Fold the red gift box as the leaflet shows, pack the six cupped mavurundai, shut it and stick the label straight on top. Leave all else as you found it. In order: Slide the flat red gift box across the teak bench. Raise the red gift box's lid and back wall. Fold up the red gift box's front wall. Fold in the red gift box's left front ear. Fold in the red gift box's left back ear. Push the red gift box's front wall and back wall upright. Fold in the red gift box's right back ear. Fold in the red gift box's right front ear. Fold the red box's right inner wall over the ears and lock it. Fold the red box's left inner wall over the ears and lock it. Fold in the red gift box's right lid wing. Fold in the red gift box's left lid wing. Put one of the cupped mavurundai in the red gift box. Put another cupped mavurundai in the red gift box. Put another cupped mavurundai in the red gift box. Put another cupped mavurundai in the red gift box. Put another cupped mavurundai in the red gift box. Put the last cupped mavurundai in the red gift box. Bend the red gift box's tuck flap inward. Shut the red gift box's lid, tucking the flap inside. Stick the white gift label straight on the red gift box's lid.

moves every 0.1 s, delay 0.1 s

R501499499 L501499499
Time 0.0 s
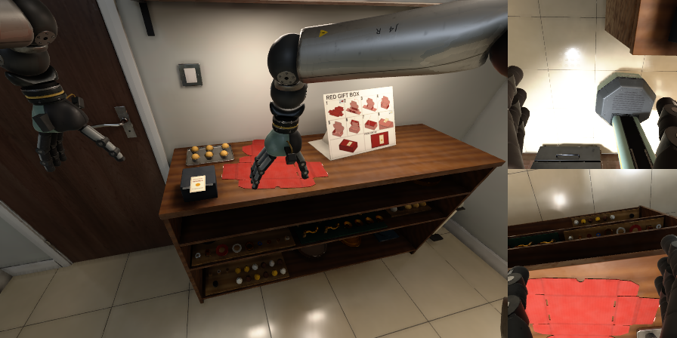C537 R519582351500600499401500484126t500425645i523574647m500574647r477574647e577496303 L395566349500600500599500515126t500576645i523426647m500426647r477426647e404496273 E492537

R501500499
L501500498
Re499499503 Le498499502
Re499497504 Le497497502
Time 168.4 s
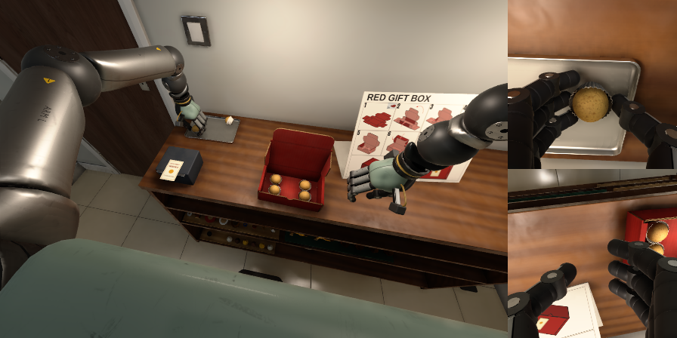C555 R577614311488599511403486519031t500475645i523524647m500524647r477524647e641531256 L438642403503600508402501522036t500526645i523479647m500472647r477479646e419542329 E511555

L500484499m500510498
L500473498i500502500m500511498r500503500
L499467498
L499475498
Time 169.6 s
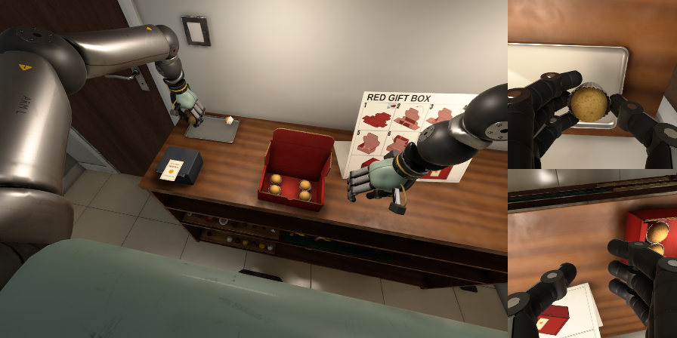C555 R577614311488599511403486519031t500475645i523524647m500524647r477524647e641531256 L438630403503600508402501522035t500525645i523481646m500472647r477480646e417535327 E511555

hold
L500499499
hold
L506494490
L518485472
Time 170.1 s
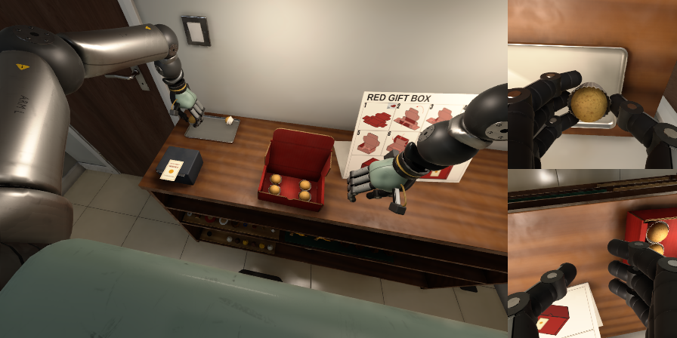C555 R577614311488599511403486519031t500475645i523524647m500524647r477524647e641531256 L438629402503600508402501522035t500525645i523481646m500472647r477480646e415534327 E511555

L528480456501500499500
L531485448e475488486
L531492446t500493499m500510498e483491489
L532496447500500500500t500492498i500501500r500502500
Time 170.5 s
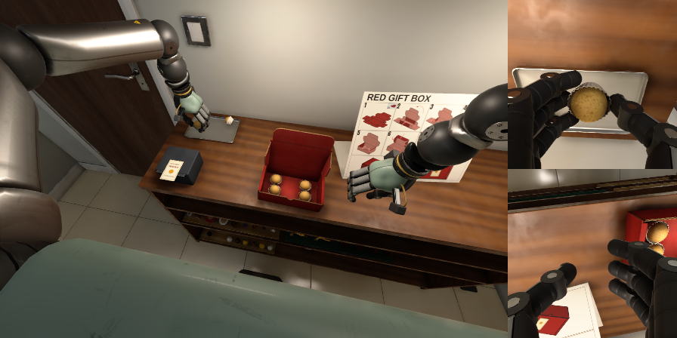C555 R577614311488599511403486519031t500475645i523524647m500524647r477524647e641531256 L448623387504599510402502522035t500525645i523481646m500472647r477480646e405530321 E511555

L533496448
L533496447
L533496446500500499500m500511497
L532496447r500502499e508493503
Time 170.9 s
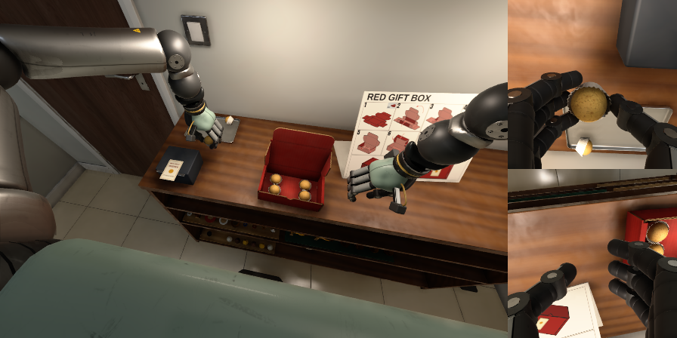C555 R577614311488599511403486519031t500475645i523524647m500524647r477524647e640531256 L465621361504599511402501522035t500524645i523482646m500472647r477480646e401528319 E511555

L532495447500500500500e517482505
L533495446e524481507
L535497450500500500500e529489511
L540497457e539494515
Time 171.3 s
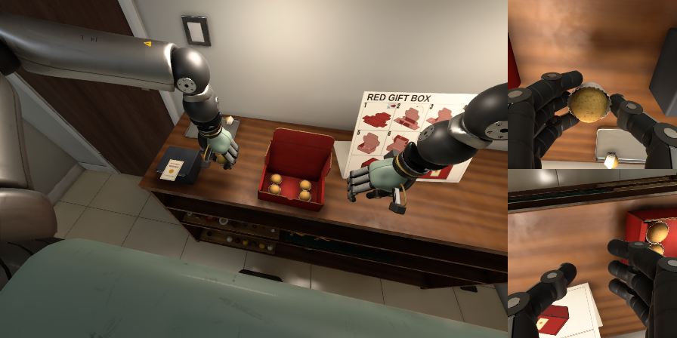C555 R577614311488599511403486519031t500475645i523524647m500524647r477524647e641531257 L478619341504599512402501522034t500524645i523482646m500472647r477481646e407522321 E511555

L547498466t500494498m500510498r500501500e551493516
L554500476i500499500m500509498e559496515
L559501483t500495499r500501500e563499512
L559501488e561502507
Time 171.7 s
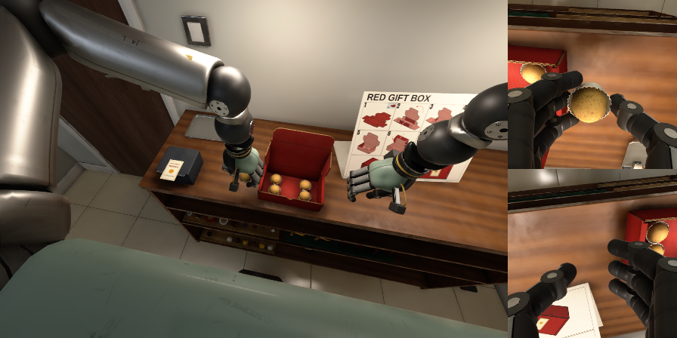C555 R577614312488599511403486519031t500475645i523524647m500524647r477524647e640531257 L498619326504599512402501522035t500525645i523482646m500472647r477480646e429519327 E511555

L557502497e556505503
L554506509e551508500
L546511518501500499500e542511499
L533520522t500493498e530516500
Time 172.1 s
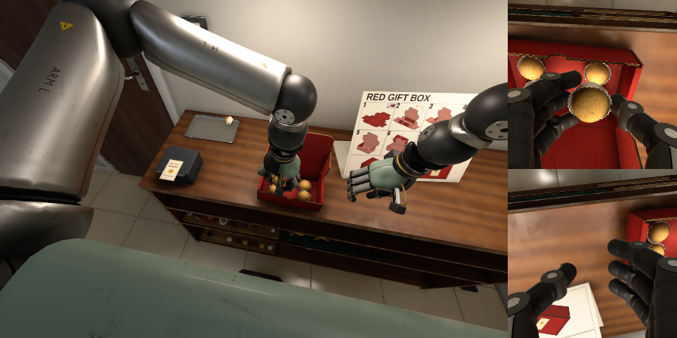C555 R577614312488599511403486519031t500475645i523524647m500524647r477524647e640531257 L524621326504599511402501522035t500525645i523481646m500472647r477481646e454521329 E511555

L519527521t500492498i500501500m500510498
L508531517
L501532512t500491497i500502499r500502499
L499529506
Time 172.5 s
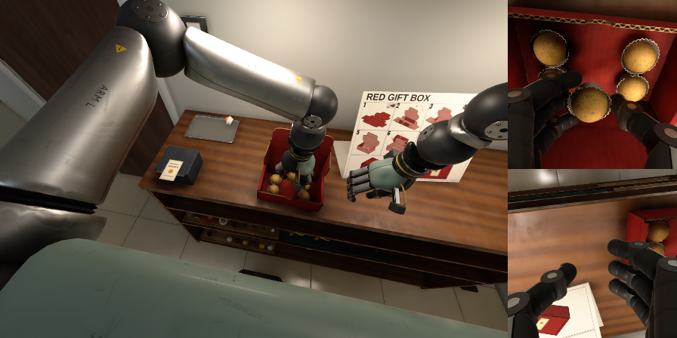C555 R576614311488599511403486519031t500475645i523524647m500524647r477524647e640531257 L534632334504599512402501521035t500525645i523481646m500472647r477480646e465529329 E511555

L499520502
Le499512502
L498501500t500495499i500499501r500501500
hold
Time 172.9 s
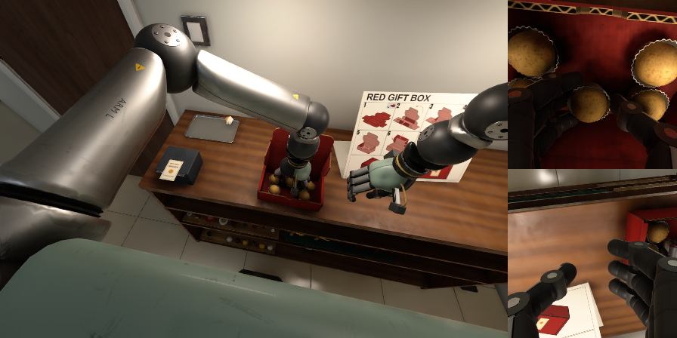C555 R577614311488599511403486519031t500475645i523524647m500524647r477524647e640531257 L534641336504599512402502522034t500524645i523483645m500472647r477480646e465536330 E511555

hold
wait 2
L499499500
L498499500
hold
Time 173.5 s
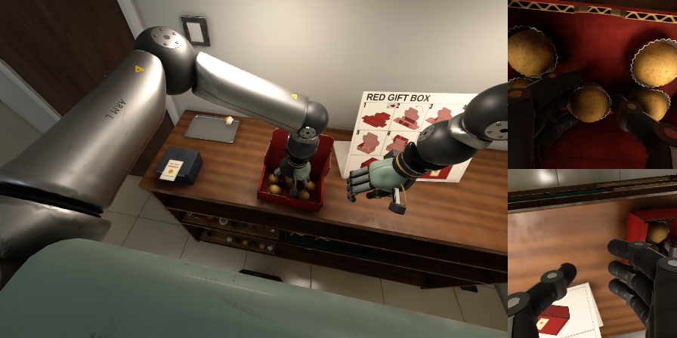C555 R577614311488599511403486519031t500475645i523524647m500524647r477524647e640531257 L534641336504599512402502522035t500525645i523481646m500472647r477480646e465536330 E511555

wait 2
Lt500497499m500505499
L499500499t500499500m500501500r500501500
L499501499t500501500i500499500m500499500r500499500
hold
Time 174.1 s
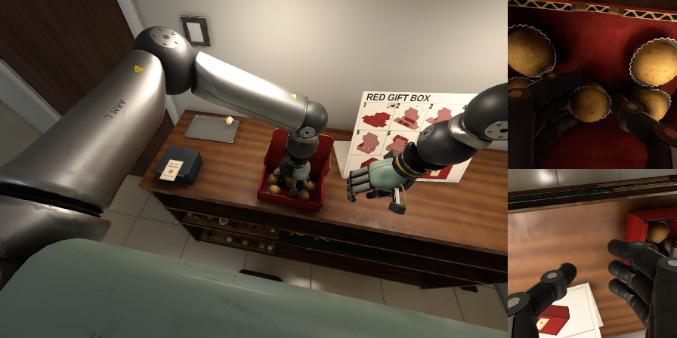C555 R577614311488599511403486519031t500475645i523524647m500524647r477524647e640531257 L534641336504599512402502522036t500525645i523481646m500472647r477480646e465536330 E511555

Lt500501500i500498500m500499500r500498500
L499498500t500502500i500498500m500499500r500498500
L499497500t500505500i500495500m500495500r500495500
L499494499t500506499i500492500m500496499r500493500
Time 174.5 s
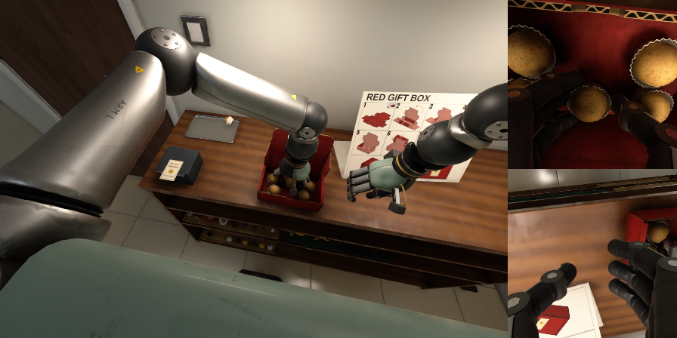C555 R577614311488599511403486519031t500475645i523524647m500524647r477524647e640531257 L534642336504599512402502522039t500527645i523480646m500470648r477479646e465536330 E511555

L499485497m500498499
L499475495t500502499i500495500m500501499
L497470492m500502500
L496471489t500499500m500503500r500499500
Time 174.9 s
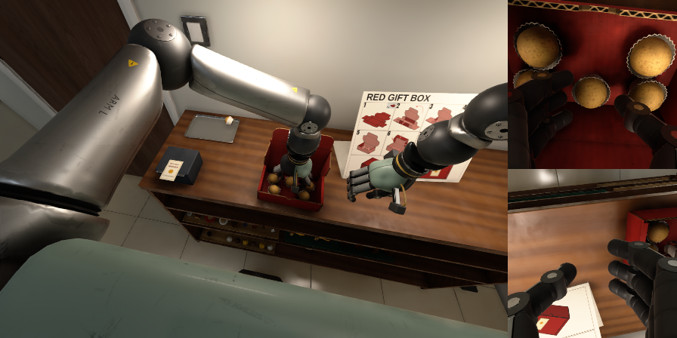C555 R577614311488599511403486519031t500475645i523524647m500524647r477524647e640531256 L534635336505599512402502522047t500532645i523473646m500467647r477472646e464533330 E511555

L496472487m500503500e499477495
L493473485e496469493
L473480481e479475497
L452488478m500501500e460485501
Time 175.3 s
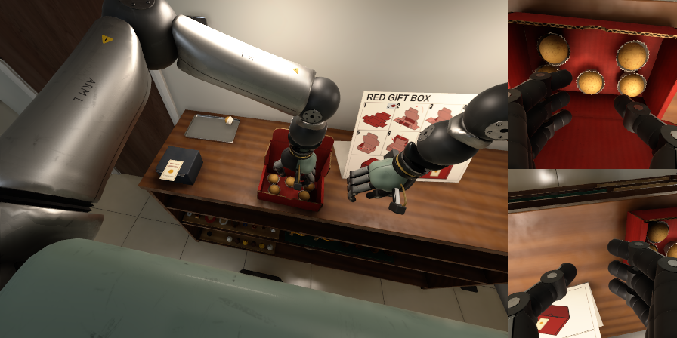C555 R577614311488599511403486519031t500475645i523524647m500524647r477524647e640531257 L532623331505599513402502522043t500531644i523472646m500470647r477472646e462522328 E511555

L441492485e448492502
L437494495e442496499
L438497505e439500496
L440499513499499500500e437502491
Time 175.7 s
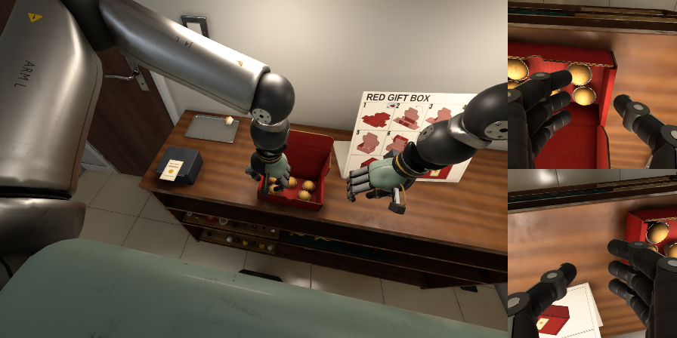C555 R577614312488599511403486519031t500475645i523524647m500524647r477524647e640531257 L510619325505599513402502522042t500531644i523472646m500471647r477472646e440517328 E511555

L448499523498495499500
L457500533498490498500
L471502544497484495500
L481503554496478493500
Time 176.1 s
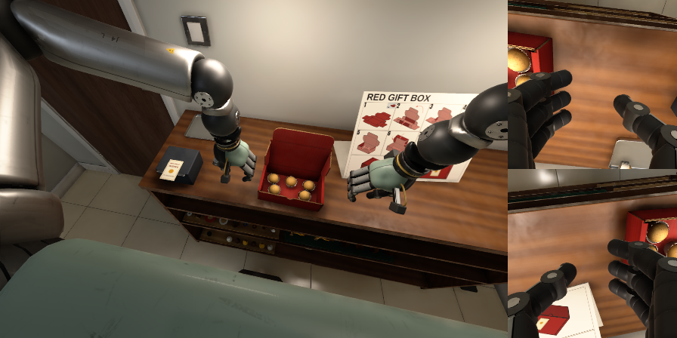C555 R577614312488599511403486519031t500475645i523524647m500524647r477524647e641531257 L485619337507599511401506511042t500531644i523472646m500471647r477472646e411521322 E511555

L488503561495474493500e491513500
L491503563495473492500e500515504
L492503563495472492500
L491503562496472492500
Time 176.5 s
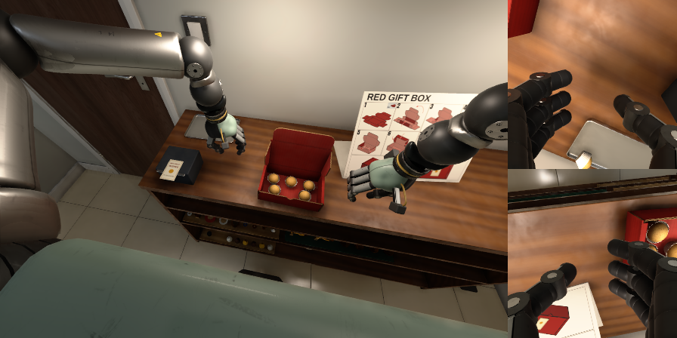C555 R577614311488599511403486519031t500475645i523524647m500524647r477524647e640531256 L481620360514599507404515477042t500531644i523472646m500471647r477472646e408526322 E511555

L491502562496473492500
L491503561496473491500
L493505560496473492500
L493507558497475493500e538516514
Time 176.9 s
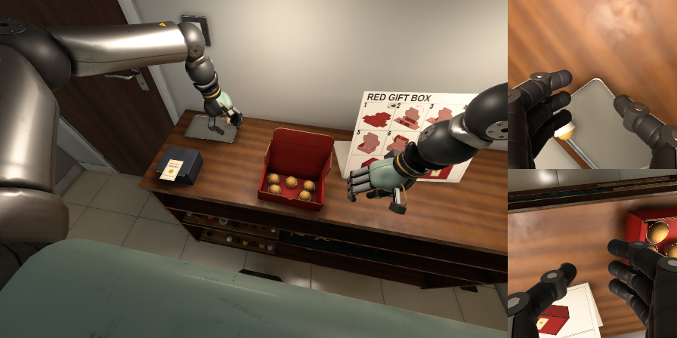C555 R577614311488599511403486519031t500475645i523524647m500524647r477524647e640531256 L477622388523597507424522439042t500531644i523472646m500471647r477472646e415533326 E511555

L495509548498480494500e539514512
L495511537499485496500e539515509
L496513532499488497500e546519509
L497510525499491497500
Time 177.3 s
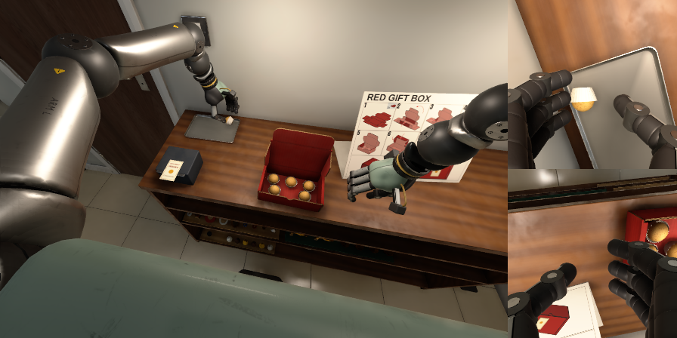C555 R577614311488599511403486519031t500475645i523524647m500524647r477524647e640531256 L473628411529595510451524416042t500531644i523472646m500471647r477471646e435542332 E511555

L499503512
hold
hold
hold
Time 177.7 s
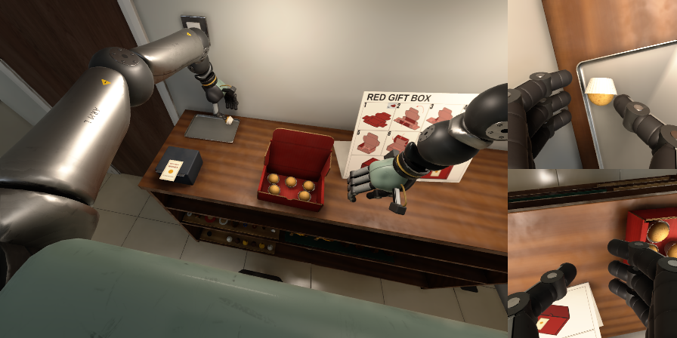C555 R577614311488599511403486519031t500475645i523524647m500524647r477524647e640531256 L473630416530595511456524413042t500531644i523472646m500471647r477472646e441545333 E511555

L500499498
L500500498t500502501i500497501m500498500r500498501
L501509497501499500500
L500518496t500502500i500498500r500498500
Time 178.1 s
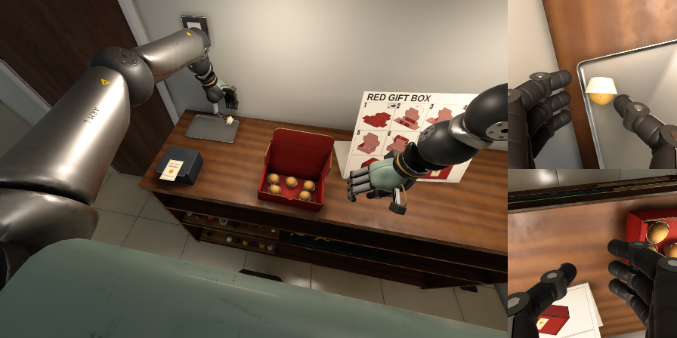C555 R577614311488599511403486519031t500475645i523524647m500524647r477524647e640531256 L473630417530595511456524413043t500531645i523471646m500471647r477471646e441545333 E511555

L499519497500499500500
L499515498
L500513498
L500511498
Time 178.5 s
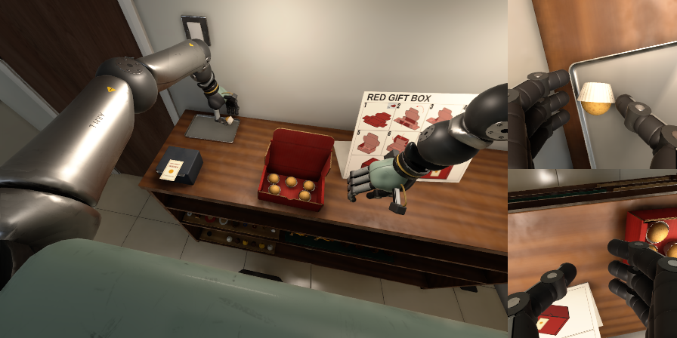C555 R577614311488599511403486519031t500475645i523524647m500524647r477524647e640531256 L473638416530595512457524413046t500533645i523469646m500469647r477469646e442550333 E511555

L499506497
L499501497
hold
hold
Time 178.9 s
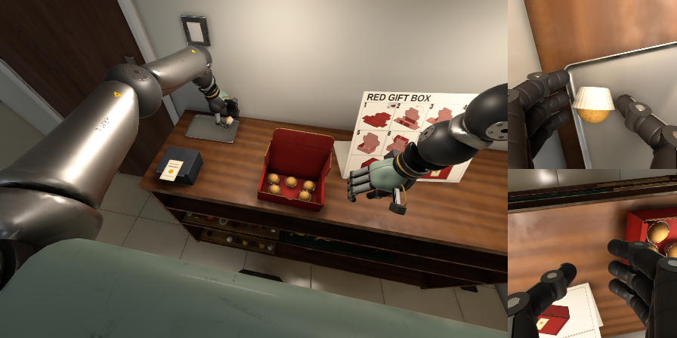C555 R577614311488599511403486519031t500475645i523524647m500524647r477524647e640531256 L473641416530595512457524413046t500533645i523469646m500469647r477469646e442552333 E511555

hold
hold
L499499497
L499499496
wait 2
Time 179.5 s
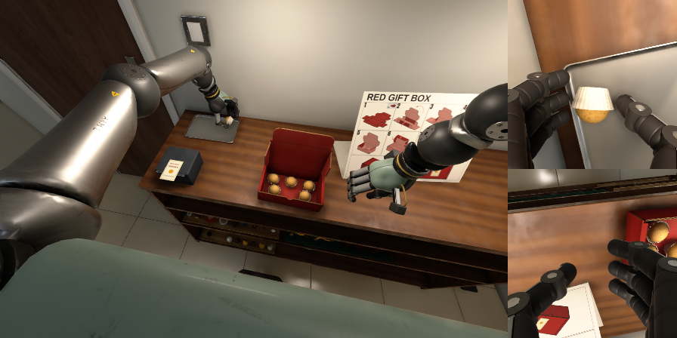C555 R577614311488599511403486519031t500475645i523524647m500524647r477524647e640531256 L473641416530595512457525413046t500533645i523469646m500469647r477469646e441551333 E511555

hold
Lt500497500i500503500m500503500r500503500
Lt500494500i500505500m500505500r500506500
Lt500490500m500505500r500505500
Lt500495500i500505500m500505500r500504500
Lt500495500i500504500m500505500r500504500
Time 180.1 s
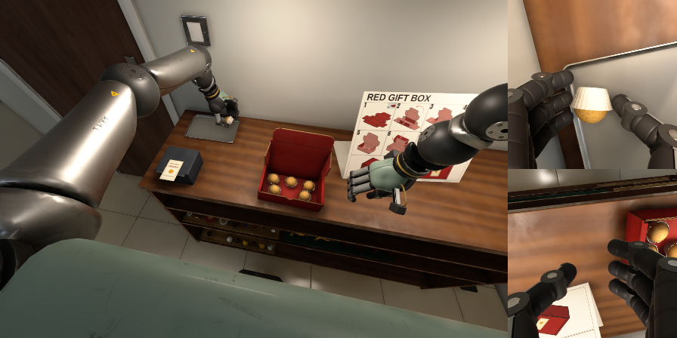C555 R577614311488599511403486519031t500475645i523524647m500524647r477524647e640531256 L473641416530595512457525413036t500527645i523474646m500473647r477474646e441551333 E511555

Lt500501500i500504500m500501500r500504500
Lt500498499i500499500m500501499r500499500
Lt500494499i500501500m500503499r500500499
Lt500491497i500502499m500505498r500501499
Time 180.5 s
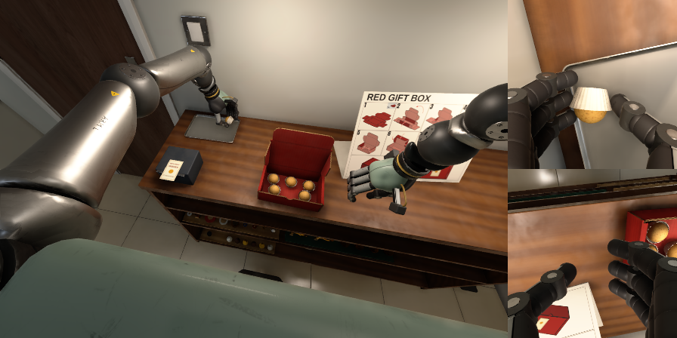C555 R577614311488599511403486519031t500475645i523524647m500524647r477524647e640531256 L473641416530595512457525413036t500527645i523476646m500473647r477476646e441551333 E511555

Lt500491498r500503499
L500496497i500503499m500507499r500503500
L500489497m500508499
L499478497m500510498
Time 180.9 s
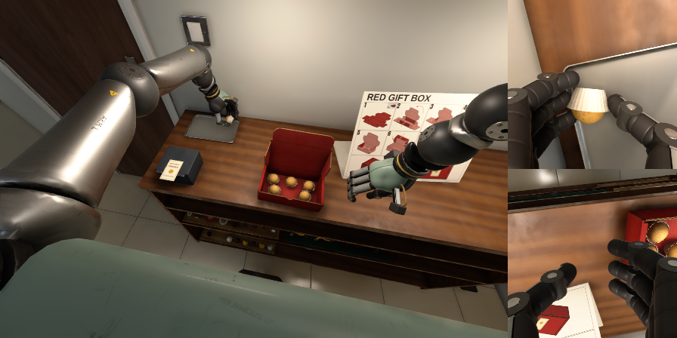C555 R577614311488599511403486519031t500475645i523524647m500524647r477524647e640531256 L474640416530595512457525413033t500523644i523479645m500472647r477478646e441551333 E511555

L499468497r500503500
L499470497
L499483497
Lm500509498r500502499
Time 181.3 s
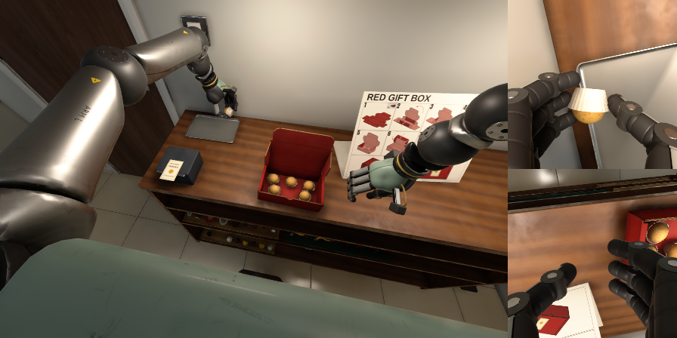C555 R577614311488599511403486519031t500475645i523524647m500524647r477524647e640531256 L474629416530595512457525413033t500523644i523480645m500472647r477478646e438544333 E511555

Lt500496499m500508498r500501499
hold
hold
L497501494508508505500i500500501r500501500
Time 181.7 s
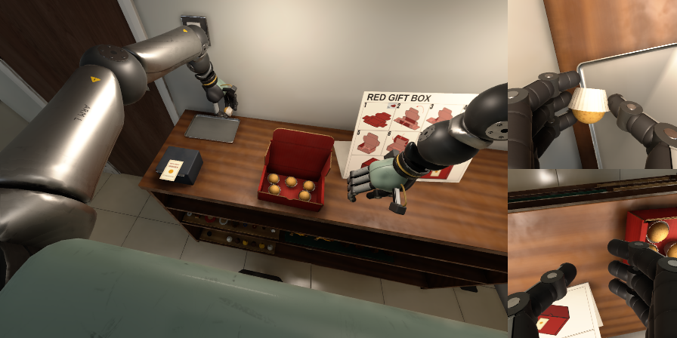C555 R577614311488599511403486519031t500475645i523524647m500524647r477524647e640531256 L473629416530595512457524413033t500524644i523480645m500472647r477478646e438544332 E511555

L495502491515516510500e460487495
L494501489518519511500e462485492
L496502489518520511500t500494499
L497503489519520512500r500502500
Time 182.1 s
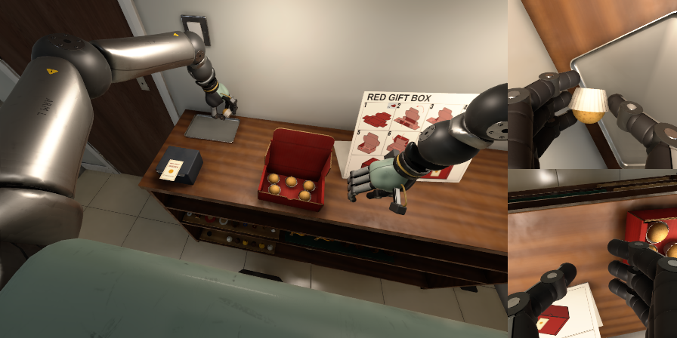C555 R577614311488599511403486519031t500475645i523524647m500524647r477524647e641531256 L472630412520594529432535436034t500524645i523479646m500473647r477478646e422538329 E511555

L497503490519519512500i500501499m500509498
L496503490518519511500t500493498r500503499
L496503490518520511500t500492498
L495504489518520511500i500501500m500510498e477507491
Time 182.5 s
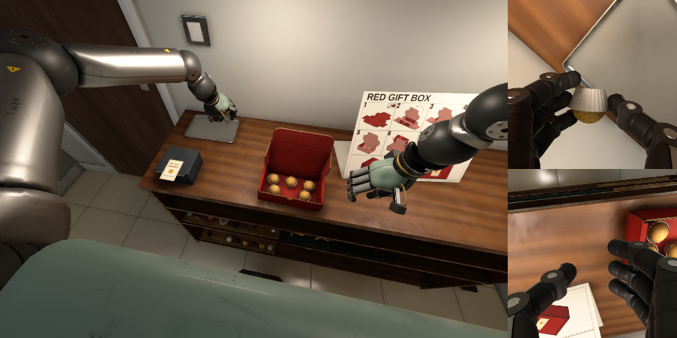C555 R577614311488599511403486519031t500475645i523524647m500524647r477524647e640531256 L470631409516587547413535465033t500524645i523480645m500473647r477479646e413536326 E511555

L495503490518519511500e478509491
L495504490518518511500e477513489
L496506490516516510500t500495499i500499501m500508499r500501500e480515490
L497507493510510506500e487514493
